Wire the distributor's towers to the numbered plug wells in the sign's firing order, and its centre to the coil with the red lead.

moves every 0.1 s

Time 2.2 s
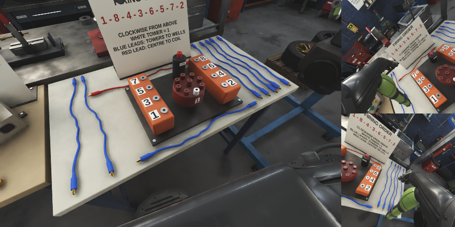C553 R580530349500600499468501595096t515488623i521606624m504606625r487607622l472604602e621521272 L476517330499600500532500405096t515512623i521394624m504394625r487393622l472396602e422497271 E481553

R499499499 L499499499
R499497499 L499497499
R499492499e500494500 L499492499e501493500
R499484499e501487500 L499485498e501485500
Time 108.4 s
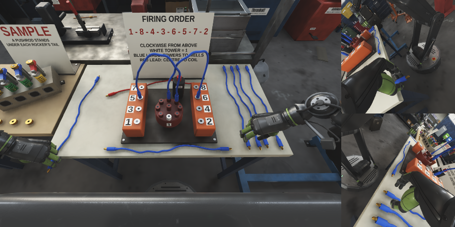C557 R579631304501600500400501499040t515519624i524574625m506574625r490540566l479539559e634554246 L386642283500600496400500506011t515468624i524442626m506441625r490460564l479461558e367550230 E500557

Li498508497m499507497r500500497
Lr500500497l501500497
Lt501487496
Lr500500497
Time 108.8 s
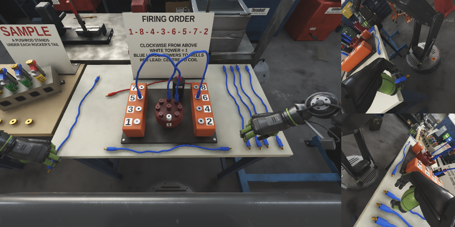C557 R579631304501600500400501499040t515519624i524574625m506574625r490540566l479539559e634554246 L386642283500600496400500506010t515467624i523442626m506442625r490460561l479461555e367550230 E500557

Lr500500497l500500498
L504493500502500500500t503475490i498514494m500512494r500499498l500499498
L508482500505502499500t505461480i496521490m499519490e501499484
L515474501508504498500t507455474i495524488m499522487r499499499l500499499e502498477
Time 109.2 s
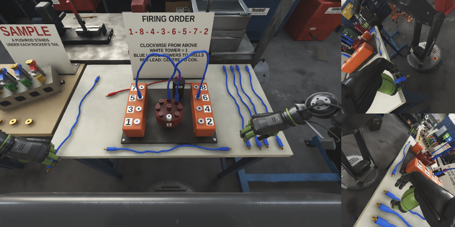C557 R579631304501600500400501499040t515519624i524574625m506574625r490540566l479539559e634554246 L387638283500600499400500507009t515467624i525444625m507442625r491460558l479460553e367550227 E500557

L524470502512505497500r499499499e504499474
L531470505514506497500t509454472i491519490m497523486l500499499
L535472507515507496500i493520490r500499499l500499499
L536474509515507495500r500499499
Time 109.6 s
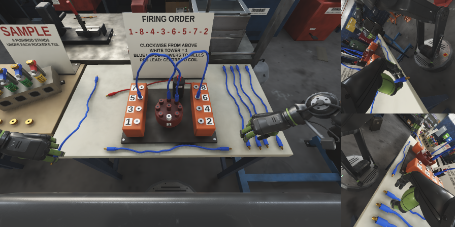C557 R579631304501600500400501499040t515519624i524574625m506574625r490540566l479539559e634554246 L400626286505598519401502517008t513466624i526445625m506442625r490459557l479459552e369549217 E500557

L536476510515507495500
L538477511515507495500t510455473i494522489m498524486r500499499e501504494
L538478512514507494500e502507498
L538480513514507494500
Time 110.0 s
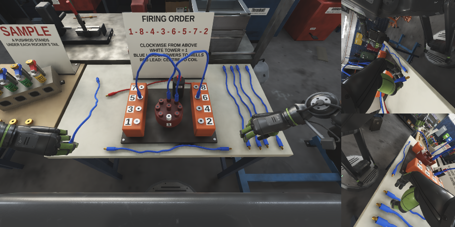C557 R579631304501600500400501499040t515519624i524574625m506574625r490540566l479539559e634554246 L417615292515591539404505527008t513466623i525444625m506442625r490458556l478459551e369551215 E500557

L539480515515506494500
L538481515514506494500
L538481516514506493500
L539482517514505493500t511455473r499499499
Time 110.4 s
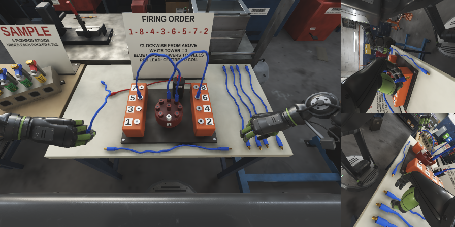C557 R579631304501600500400501499040t515519624i524574625m506574625r490540566l479539559e634554246 L434607300527579555407506537008t513466623i525445625m507442625r490458556l478459551e368552220 E500557

L539483518514504493500
L540484519514504493500
L540484520514504493500i493524488
L540485521515503493500
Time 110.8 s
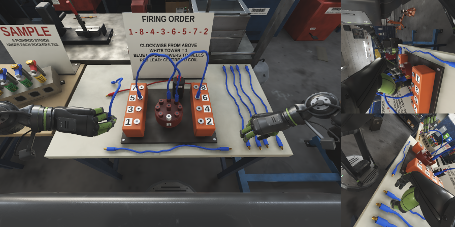C557 R579631304501600500400501499040t515519624i524574625m506574625r490540566l479539559e634554246 L452599309538563568411507544008t516466624i525444625m506443625r489457556l478459551e366552233 E500557

L539486522515501493500
L539488523515500493500
L540489524515499493500
L539491525515497494500
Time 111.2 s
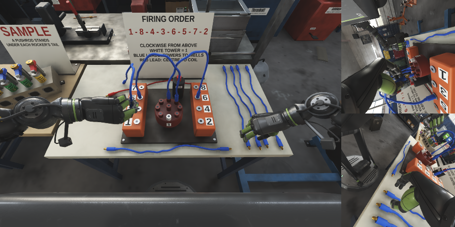C557 R579631304501600500400501499040t515519624i524574625m506574625r490540566l479539559e634554246 L470593320544542579412506546008t517466624i525443626m506444625r489457556l478459551e368552253 E500557

L538493525515495494500
L535496524515494495500i493525487m498521487e519521545
L530500522514493497500e520521540
L522505519512493498500e519519532
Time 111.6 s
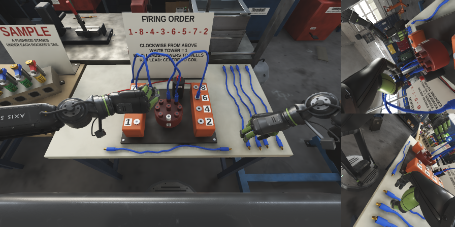C557 R579631304501600500400501499040t515519624i524574625m506574625r490540566l479539559e634554246 L483591329540523588409503541008t517466624i525443626m507444625r489457556l478459551e375559273 E500557

L516509515509493498500e517520524
L509508509506495499500
L503504503
L499500500
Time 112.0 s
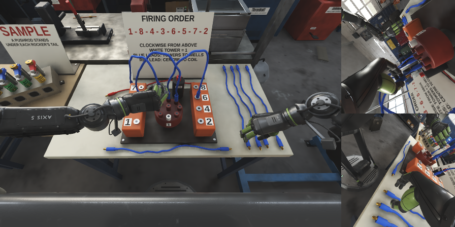C557 R579631304500600500400500499040t515519624i524574625m506574625r490540566l479539559e634554245 L490594336533512594406500533008t518466624i525443626m507444625r489457556l478459551e380565280 E500557

Lt505455473m498520488
hold
hold
hold
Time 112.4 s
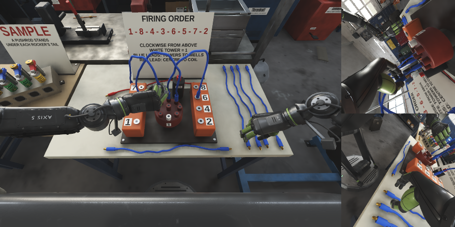C557 R579631304500600500400500499040t515519624i524574625m506574625r490540566l479539559e634554245 L489594336533512594406500533008t517466624i525443626m506444625r489457556l478459551e380565280 E500557

hold
L498499499
hold
hold
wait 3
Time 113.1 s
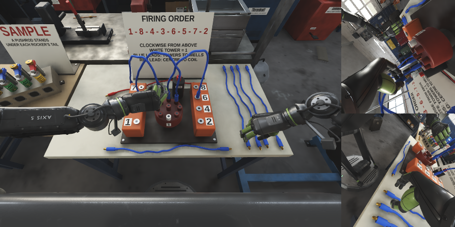C557 R579631304500600500400500499040t515519624i524574625m506574625r490540566l479539559e634554246 L489594336533512594406500533008t517466624i525443626m506444625r489457556l478459551e380565280 E500557

L499510500498500502500
L500520500496500503500
L500522500496500503500
L500520499497500502500
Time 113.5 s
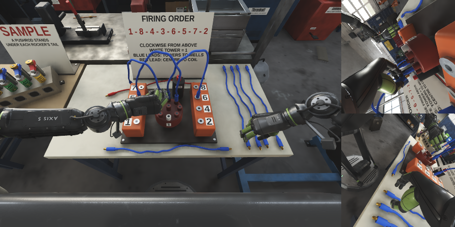C557 R579631304500600500400500499040t515519624i524574625m506574625r490540566l479539559e634554246 L489602336532518593406498533008t517466624i525443626m506444625r489457556l478459551e381567281 E500557

L500515499498500501500
L499509499t504455473
L499506499
L499506499
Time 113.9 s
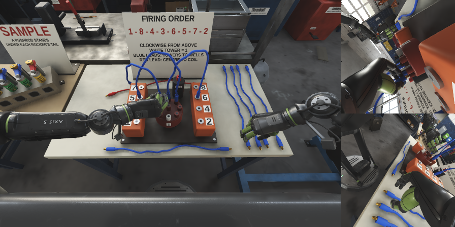C557 R579631304500600500400500499040t515519624i524574625m506574625r490540566l479539559e634554246 L489606336532519593406498533008t516466624i525443626m506444625r489457556l478459551e382570281 E500557

L498507499
L496509499
L495509500
hold
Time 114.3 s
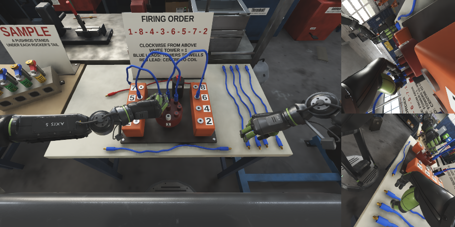C557 R579631304500600500400500499040t515519624i524574625m506574625r490540566l479539559e633554246 L489607337533517593406498534008t514466624i524443626m506443625r489457556l478459551e382572280 E500557

hold
hold
hold
L499502499
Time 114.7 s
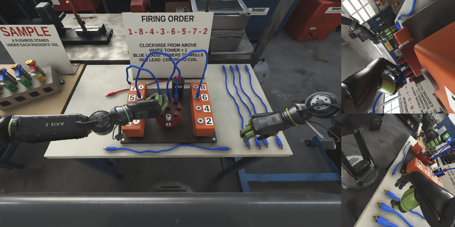C557 R579631304500600500400500499040t515519624i524574625m506574625r490540566l479539559e633554246 L489607337533518593406499534008t514466624i524443626m506443625r489457556l478459551e382572280 E500557

L501496498
L501496499
L500498499
L500500498
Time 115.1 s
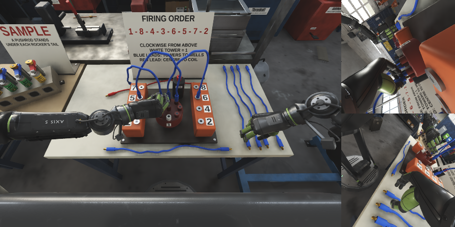C557 R579631304500600500400500499040t515519624i524574625m506574625r490540566l479539559e634554245 L490606336532519593406499533008t514466624i525444625m506443625r489457556l478459551e383570281 E500557

L500500498
L500500500
L499500502
L497500501
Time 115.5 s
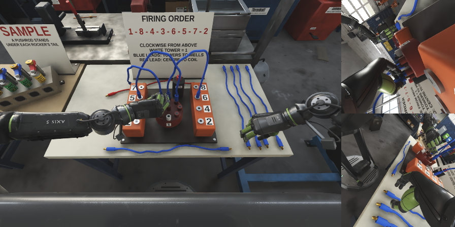C557 R579631304500600500400500499040t515519624i524574625m506574625r490540566l479539559e634554246 L490607336532519593406499533008t514466624i525444625m506443625r489457556l478459551e383571281 E500557

L496499500
L496499498t508455473i494525486
L497500496
L498500496
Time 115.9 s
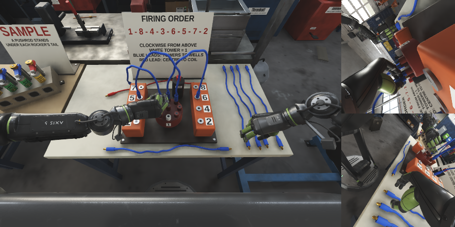C557 R579631304500600500400500499040t515519624i524574625m506574625r490540566l479539559e634554246 L489607336532519593406498533008t515466624i523443625m506443625r489457556l478459551e382571280 E500557

L499500496
L501500497e502495505
L502501498e503496506
L500502500e501501501
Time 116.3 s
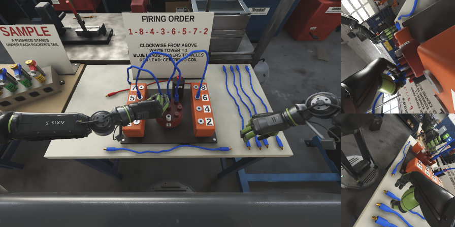C557 R579631304500600500400500499040t515519624i524574625m506574625r490540566l479539559e634554245 L490607336532519593406498533008t514466624i523444625m506443625r489457556l478459551e383570281 E500557

L498503500
L496505500
L496507499
L496506499
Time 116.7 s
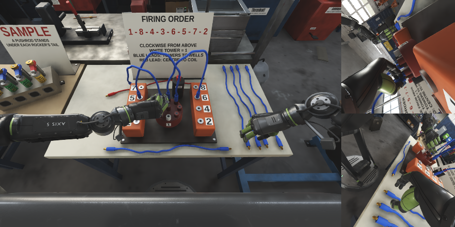C557 R579631304500600500400500499040t515519624i524574625m506574625r490540566l479539559e634554246 L489608336533518593406498533008t514466624i523443625m506443625r489457556l478459551e382572281 E500557

hold
hold
hold
hold
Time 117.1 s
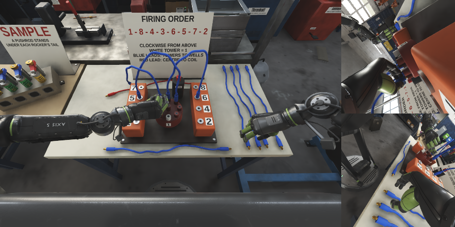C557 R579631304500600500400500499040t515519624i524574625m506574625r490540566l479539559e633554246 L489609336533518593406499533008t515466624i523443625m506443625r489457556l478459551e382572280 E500557

L496506499
L495509500
L493511501
L492513501
